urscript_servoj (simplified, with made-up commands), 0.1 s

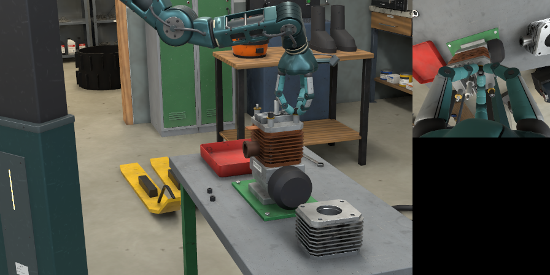R joints 66 43 58 38 -87 111, 360 -471 256, 0 0 -100, -100 -9 0, 13, tips 0 -15 151, 11 7 152, -13 8 152. Torso joints 828. Base. Camera -1030 -1163 664, 78 55 -30, 57 -82 -3
servoj([1.1557, 0.7431, 1.0107, 0.6552, -1.5116, 1.9332])
rq_move(233)
set_thumb([0.000, -0.015, 0.151])
set_index([0.011, 0.007, 0.152])
set_middle([-0.013, 0.008, 0.152])
set_torso([0.828])
set_base([0.000, 0.000, 0.0000])

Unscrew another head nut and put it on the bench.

servoj([1.1206, 0.6431, 1.2034, 0.4647, -1.3244, 2.4047])
rq_move(232)
set_thumb([0.000, -0.018, 0.152])
set_index([0.009, 0.006, 0.152])
set_base([0.000, 0.000, -0.0002])
